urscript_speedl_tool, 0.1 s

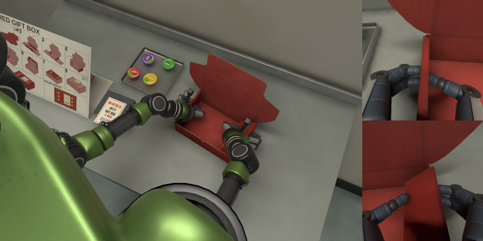R 211 1103 514, 44 70 56, 80 -3 -60, 48, tips 0 -33 130, 12 32 131, -12 32 131. L 25 1124 642, 37 72 60, 82 6 -57, 4, tips 0 12 126, 12 -9 129, -12 -8 128. Base. Camera 1147, -2 89 45, 100 2 0

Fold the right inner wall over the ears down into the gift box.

speedl(in_tool([0.000, 0.000, 0.000, 0.00, 0.00, 0.00]), a=5) # right
rq_move(158) # right
set_thumb([0.000, 0.000, 0.000]) # right
set_index([0.000, 0.000, 0.000]) # right
set_middle([0.000, 0.000, 0.000]) # right
speedl(in_tool([0.000, 0.000, 0.000, 0.00, 0.00, 0.00]), a=5) # left
rq_move(255) # left
set_thumb([0.000, 0.000, 0.000]) # left
set_index([0.000, 0.000, 0.000]) # left
set_middle([0.000, 0.000, 0.000]) # left
set_base([0.000, 0.000, 0.00])
